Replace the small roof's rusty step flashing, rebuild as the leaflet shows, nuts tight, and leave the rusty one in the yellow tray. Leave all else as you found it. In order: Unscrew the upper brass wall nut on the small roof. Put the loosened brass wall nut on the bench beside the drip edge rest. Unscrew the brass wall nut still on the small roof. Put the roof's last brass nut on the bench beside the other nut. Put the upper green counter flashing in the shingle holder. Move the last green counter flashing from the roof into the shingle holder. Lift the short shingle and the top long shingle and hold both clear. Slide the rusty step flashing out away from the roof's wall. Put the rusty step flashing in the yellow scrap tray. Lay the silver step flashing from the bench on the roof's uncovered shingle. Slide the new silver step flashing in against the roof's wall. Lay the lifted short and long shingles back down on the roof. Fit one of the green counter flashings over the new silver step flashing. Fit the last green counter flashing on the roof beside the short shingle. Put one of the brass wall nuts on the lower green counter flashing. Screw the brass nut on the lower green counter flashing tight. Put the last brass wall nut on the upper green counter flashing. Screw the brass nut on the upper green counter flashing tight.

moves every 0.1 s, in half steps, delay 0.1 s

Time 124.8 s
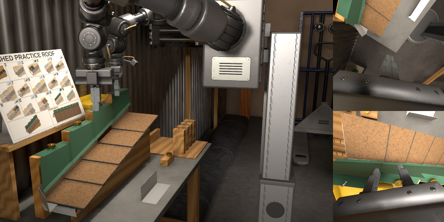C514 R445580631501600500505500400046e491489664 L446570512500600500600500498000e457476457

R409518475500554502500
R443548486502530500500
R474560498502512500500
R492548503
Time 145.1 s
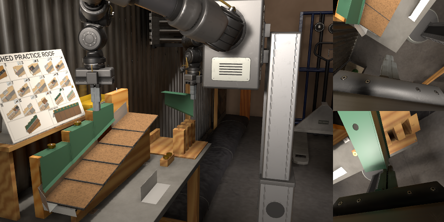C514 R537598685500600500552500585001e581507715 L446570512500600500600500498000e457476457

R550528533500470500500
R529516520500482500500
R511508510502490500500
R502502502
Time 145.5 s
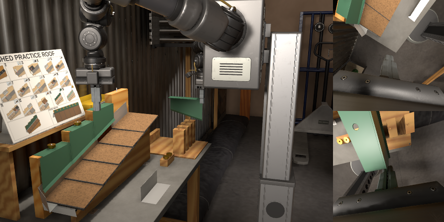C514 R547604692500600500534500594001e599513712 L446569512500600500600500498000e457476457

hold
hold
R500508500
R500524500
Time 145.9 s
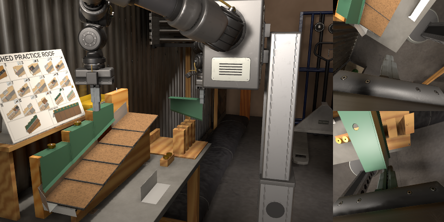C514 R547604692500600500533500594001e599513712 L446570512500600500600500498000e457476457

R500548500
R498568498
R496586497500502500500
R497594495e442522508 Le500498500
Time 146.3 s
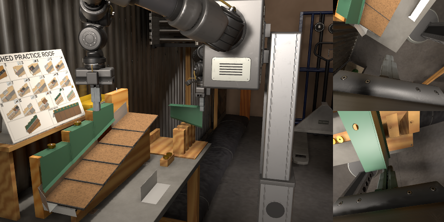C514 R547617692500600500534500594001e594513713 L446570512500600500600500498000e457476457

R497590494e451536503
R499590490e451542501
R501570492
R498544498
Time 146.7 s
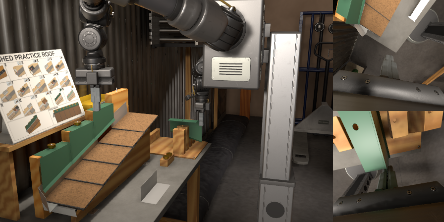C514 R546636690501600500534500594001e581519714 L446570512500600500600500498000e457476457

R500528498
R500518498
R500508500
R500502500e504506499
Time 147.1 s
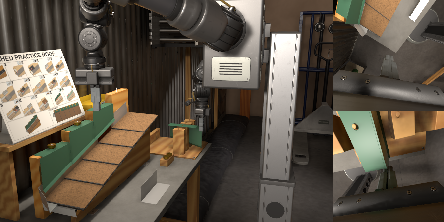C514 R546642690500600500534500594001e577523714 L446570512500600500600500498000e457476457

hold
R500500500
R500500500500500500521
hold
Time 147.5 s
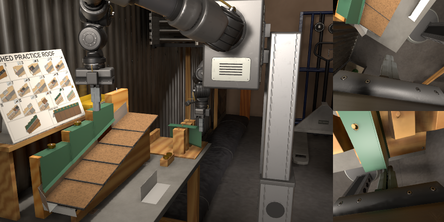C514 R546642690500600500534500594001e578523714 L446570512500600500600500498000e457476457

hold
hold
R500498500
R500486500
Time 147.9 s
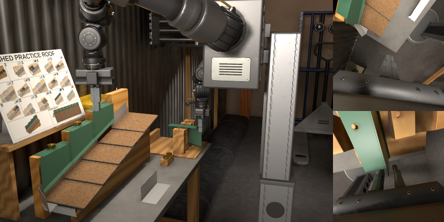C514 R546642690500600500534500594022e578523714 L446570512500600500600500498000e457476457

R500470500
R498444498500502500500
R489422492500508500500
R462408486500522500500
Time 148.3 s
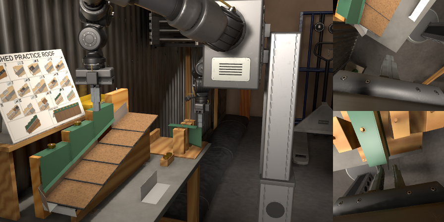C514 R546633690500600500535500593022e581520714 L446570512500600500600500498000e457476457

R432404482500534500500
R416406478500540498500
R411410475500544498500
R406418467500544500500
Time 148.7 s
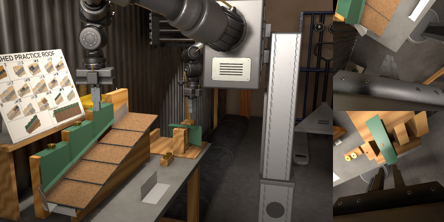C514 R531612686500600500558500581022e578515715 L446570512500600500600500498000e457476457

R404428452500542500500e388468494
R401438440500540498500e365448483 Le500498498
R401450431500538498500e359436470
R399464425500536500500e365448457
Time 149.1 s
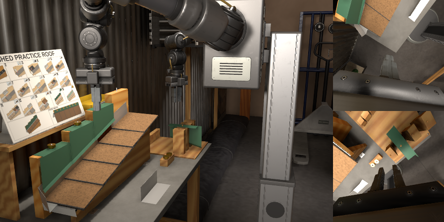C514 R510597675500600500580500560022e555508714 L446569512499600500600501498000e457476457

R400472419500534500500e372464448
R405480416500532500500e377478438
R405484414500532500500e384484431
R407488412500532500500e392476422
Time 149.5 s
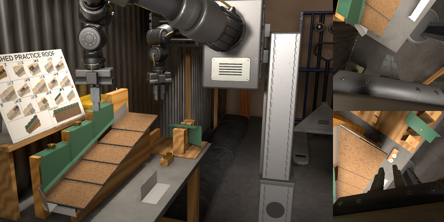C514 R489592658500600501593500538022e527499702 L446570512500600500600500498000e457476457

R405488412500530500500e401474415
R403486412500530502500e410482409
R405488412500530502500e420496408
R405488412500530502500e428500407
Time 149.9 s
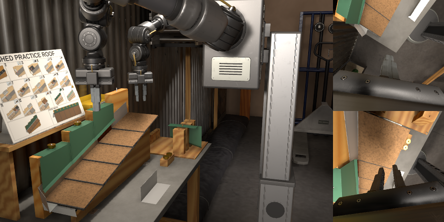C514 R468589639500600501599500515022e504495684 L446570512500600500600500498000e457476457

R407488414500530500500e435498402
R407486414500530500500e441484389
R407488414500530502500e448488384
R405486414500530502500
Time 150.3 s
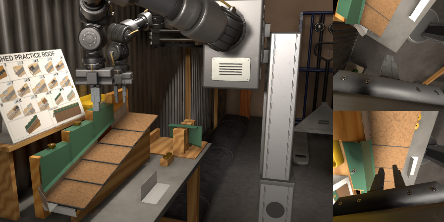C514 R447586620501600500600499492022e489494661 L446570512500600500600500498000e457476457

R407490414500530502500
R417500428500526502500
R426512437500522500500
R447532462502516500500
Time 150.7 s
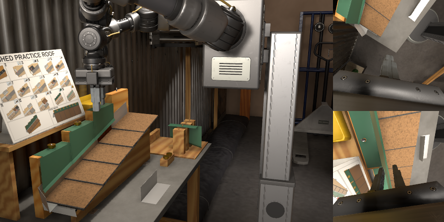C514 R427585602501600500596499471022e480497633 L446570511500600500600500498000e457475457

R473558490502508502500
R492564511
R501550518500500502500
R502528514
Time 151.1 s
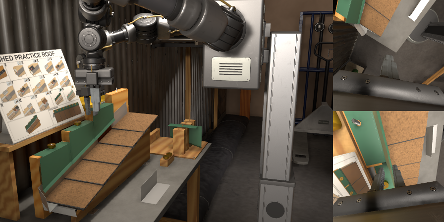C514 R422596599501600501594500466022e479508617 L446570511500600500600500498000e457475457

R503512506
hold
hold
hold
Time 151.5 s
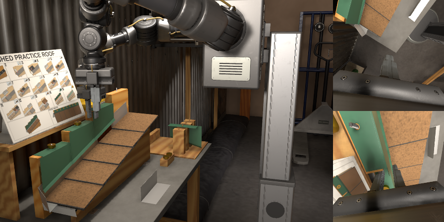C514 R423599600500600500594500466022e479510619 L446570512500600500600500498000e457475457

R500500502500500500478
hold
hold
hold
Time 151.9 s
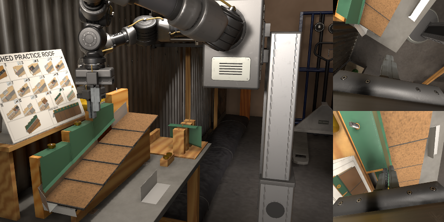C514 R423599600500600500594500466001e479510618 L446570512500600500600500498000e457475457

hold
hold
R500494502
R500486502
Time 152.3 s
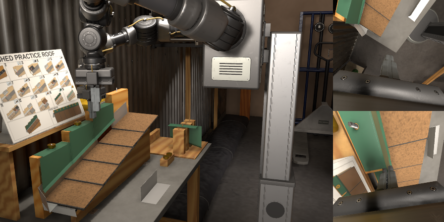C514 R423599600500600500594500466001e479510619 L446570512500600500600500498000e457475457

R498474500
R498462500
R506452497
R521444493
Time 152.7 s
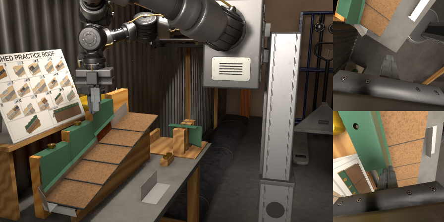C514 R423592600500600500594500466001e479507619 L446570512500600500600500498000e457475457

R547448482e507442553
R575460468e510440556
R592472462e511450548
R588478466e511464538
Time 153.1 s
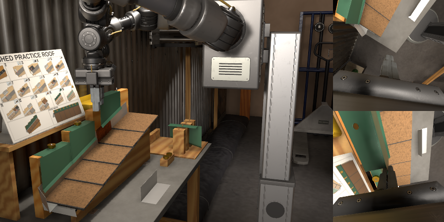C514 R434583595500600500594500466001e480495630 L446570512500600500600500498000e457476457

R568486473e507478521
R543490480
R524496489
hold
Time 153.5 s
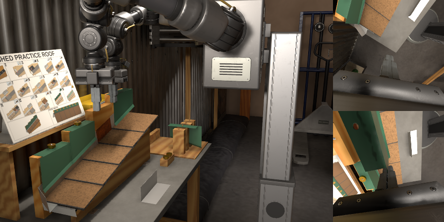C514 R447580590500600500594501466001e482489636 L446570512500600500600500498000e457476457

hold
hold
hold
B500500497
R500498498 B501500487
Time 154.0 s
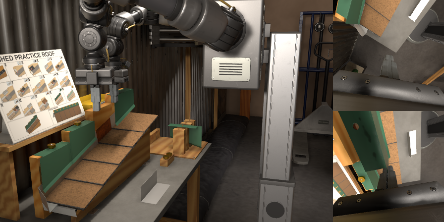C514 R448580590500600500594500466001e482489636 L446570512500600500600500498000e457476457

B502500473
R501500506 B504500459
B505500447
L499500508 B505500438
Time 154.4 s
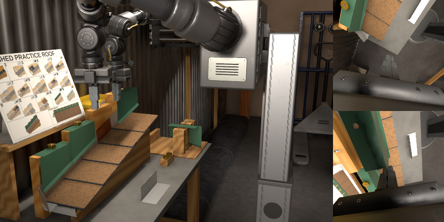C514 R450580598500600501591500459001e487489643 L442570521500600501600500491000e450476466

L501500506 B505500432
B506500428
B506500429
R502498500 L502498500 B506500432
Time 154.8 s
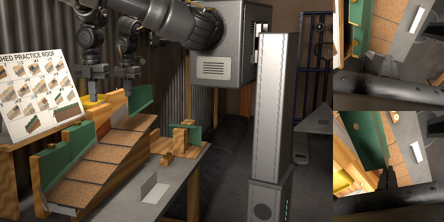C514 R460580624500600500581500441001e505489659 L436570550500600500596500471000e432476494

B505500438
L500500500 B504500449
B504500460
R499498494 B503500473
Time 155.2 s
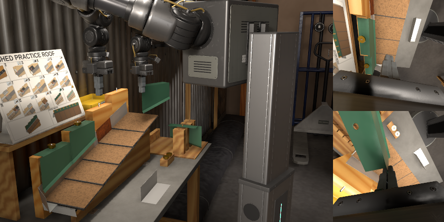C514 R473580645500600500569500427001e524489671 L436570577500600500588500453000e421476522

L499500494 B501500488
R497498494 L497500492
hold
hold
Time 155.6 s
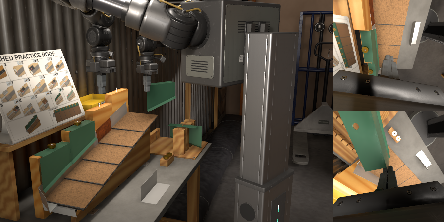C514 R477580650500600500565500424001e530489673 L437570583500600500586500449000e419476530

hold
hold
hold
hold
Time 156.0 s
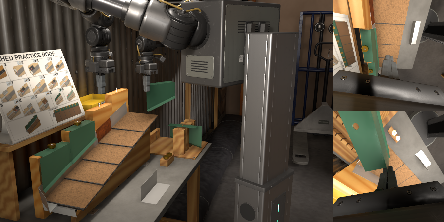C514 R477580650500600500565500424001e529489673 L436570583500600500586500449000e419476529

hold
R510498503500494500500
R522500513500484500500
R542500528500470500500
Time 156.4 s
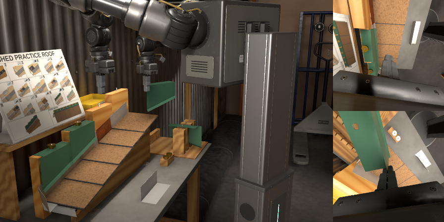C514 R477580650500600500566500425001e530489674 L436570582500600500586500449000e419476529

R563498541500456500500
R580498552500444500500
R591498559500436498500
R596502562500430498500e585476558
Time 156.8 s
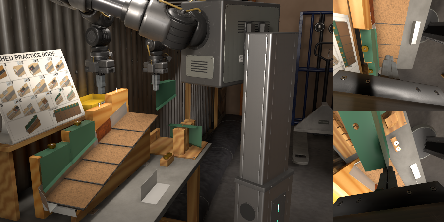C514 R490580658500600500586500449001e540487683 L436570583500600500586500449000e419476529

R594504562500430500500e584480550
R592510561500430498500e586490548
R590516563500430498500e587498545
R591524567500430498500e587506541
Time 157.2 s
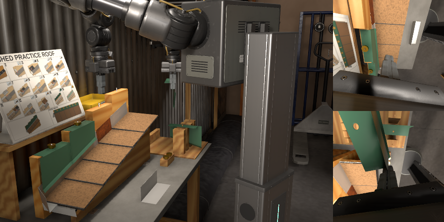C514 R510581672500600500600500500001e559483695 L436570583500600500586500449000e419476529

R589530569500430500500e590510537
R584538566500432500500e590524535
R583544568502430500500e594544533
R581550570502430500500e597562530
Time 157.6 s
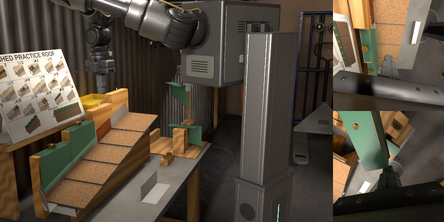C514 R530588686500600499586501550001e579486704 L436570583500600500586500449000e419476529

R579556572500430498500e592560523
R570552562500438498500e575554513
R557544552502448500500
R537530536502466500500
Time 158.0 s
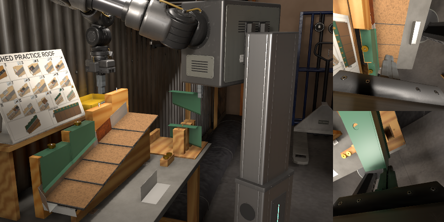C514 R547600701500600499551500586001e599499709 L437570583500600500586500449000e419476529

R523516521502478500500
R509506507
hold
hold
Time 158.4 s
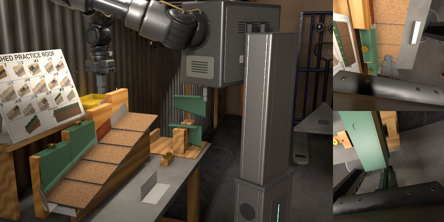C514 R553604706500600500534500594001e604502709 L436570583500600500586500449000e419476529

hold
R500510500500500502500
R500524500
R500546498
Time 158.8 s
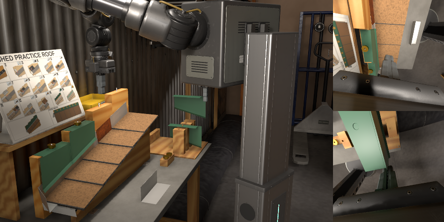C514 R553605706500600500534500594001e604503709 L436570583500600500586500449000e419476529

R498568498e494556501 Le500500502
R499586496502500502500e490572499
R497596495e484570496
R497592494e475558494
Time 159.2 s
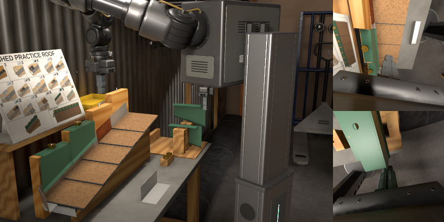C514 R553619706500600500534500594001e602514709 L436570583500600500586500449000e419476529

R497580492e477552493
R497560494
R499544496
R500530500
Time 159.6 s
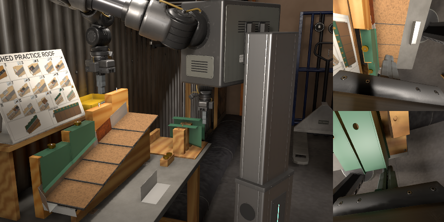C514 R552637705499600500534500594001e597525707 L436570583500600500586500449000e419476529

R502520500
hold
R500502500
hold
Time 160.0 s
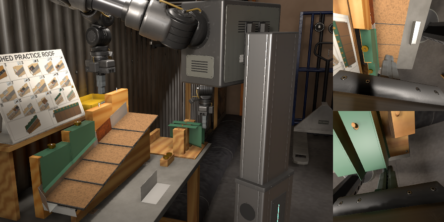C514 R552642705499600500534500594001e596528707 L436570583500600500586500449000e419476529

hold
R500500500500498500529
hold
hold
hold
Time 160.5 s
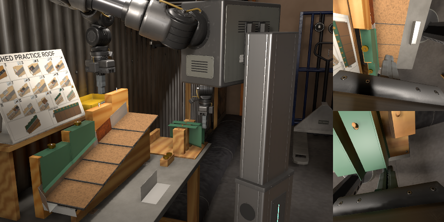C514 R552642705499600500534500594008e596528707 L436570583500600500586500449000e419476529

hold
hold
R500492500
R502480498
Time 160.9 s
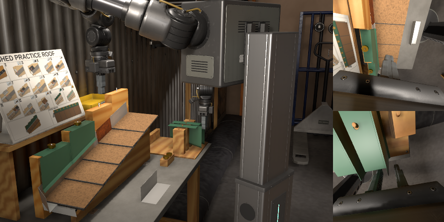C514 R552642705499600500533500594030e596528707 L436570583500600500586500449000e419476529

R503462492497504504500
R503440480492508513500
R503436464484516526500
R502452446476526541500
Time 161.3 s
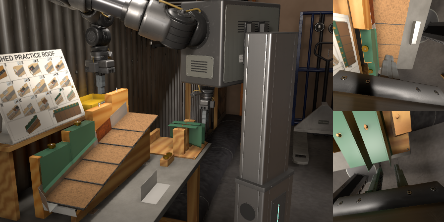C514 R552632702492600497537506593030e603524708 L436570583500600500586500449000e419476529

R497464433470532552500
R496466431468534556500
R487466432468532556500
R476468426468534556500e584524463
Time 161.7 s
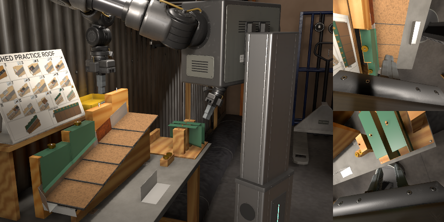C514 R552624688454587483549541577030e630524703 L437570583500600500586500449000e419476529

R458470423470534556500e551536471
R439474417470534558500e515560478
R421478416470532554500
R409484416473530549500
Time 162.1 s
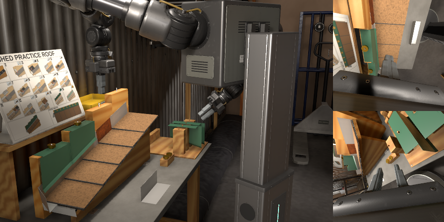C514 R541617671419556483541575553030e641532697 L436570583500600500586500449000e419476529

R400492419475528545500
R396496421478524541500
R394498424481522538500e415628446
R397500431481520532500e410618435
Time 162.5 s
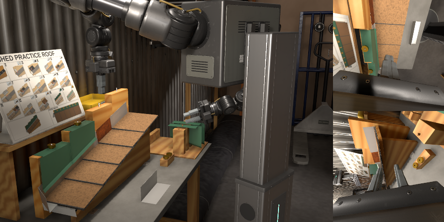C514 R519615654404526492522592532030e629557691 L436570583500600500586500449000e419476529

R396504439484518526500e409604429
R396508451489514519500e410582433
R398510465494508513500e414556448
R406512481e420534465
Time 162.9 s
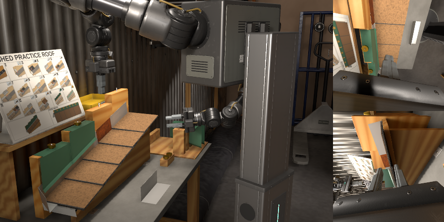C514 R497616643400508502508598520030e610579677 L436570583500600500586500449000e419476529

R415510488
R428508496
R446504498
R462502501
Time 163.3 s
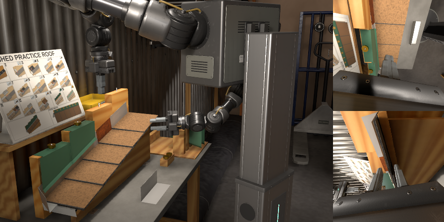C514 R479618641400506502506598520030e594584671 L436570583500600500586500449000e419476529

R476502499
hold
hold
hold
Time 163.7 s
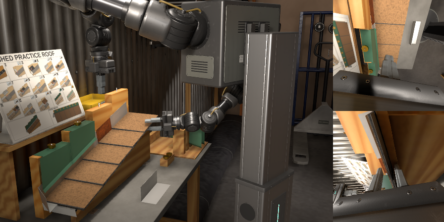C514 R475618641400507502507598520030e589584670 L436570583500600500586500449000e419476529

R500500500500500500470
R498500500
hold
hold
hold
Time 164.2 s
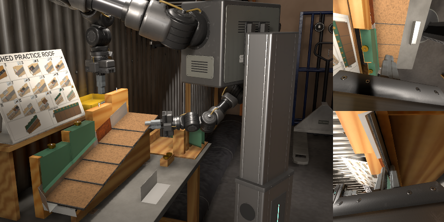C514 R475619641400507502507598520006e589584670 L436570583500600500586500449000e419476529

hold
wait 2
R502490498
R506480497
R515468508
